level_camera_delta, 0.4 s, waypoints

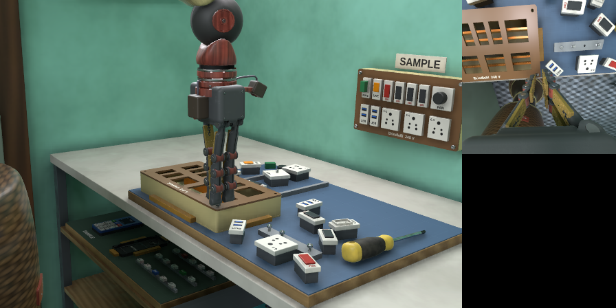R -18 283 857, 2 100 0, 58 -1 -81, 15. Camera 380, 1 25 97, 100 -2 0

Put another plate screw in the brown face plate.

R550501480500430501500
